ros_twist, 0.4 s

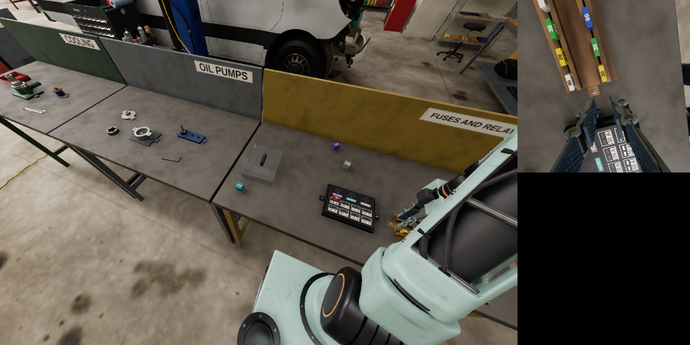R 389 -216 92, -1 1 -100, -100 -1 1, 24. Base. Camera -13 164 677, 53 23 -81, 40 -92 0

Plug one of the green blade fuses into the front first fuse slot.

twist: {linear: {x: -0.020, y: -0.187, z: -0.021}, angular: {x: 0.00, y: 0.00, z: 0.00}}
gripper: {position: 0.024}
cmd_vel: {linear: {x: 0.000, y: 0.000}, angular: {z: 0.000}}
